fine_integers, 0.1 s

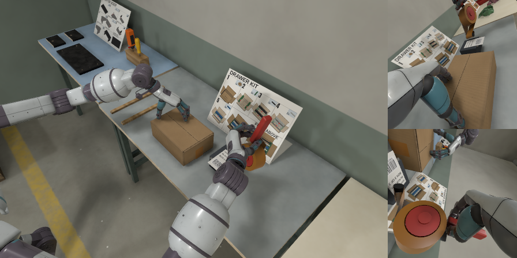R 962 -423 279, 96 -9 -27, 17 95 26, 16, tips 22 38 153, 31 73 154, 6 76 154. L 883 9 123, 2 -1 -100, -71 70 -2, 112, tips 22 8 153, 30 -124 154, 6 -125 155. Base. Camera 361 -809 1009, 44 55 -71, 78 -63 0
96158,-42289,27872,3455,18146,1263,1612,2178,3799,15269,3086,7303,15440,600,7600,15427,88265,919,12296,-12101,28806,-300,11181,2156,781,15325,3015,-12429,15419,619,-12452,15467,0,0,0

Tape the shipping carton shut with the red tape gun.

99816,-47087,26640,4857,19013,1232,112,1597,7316,13874,2957,5348,14651,695,6053,14816,88487,1002,11289,-12171,28826,-319,11149,2143,564,15380,3023,-12436,15416,564,-12666,15513,0,-3,0
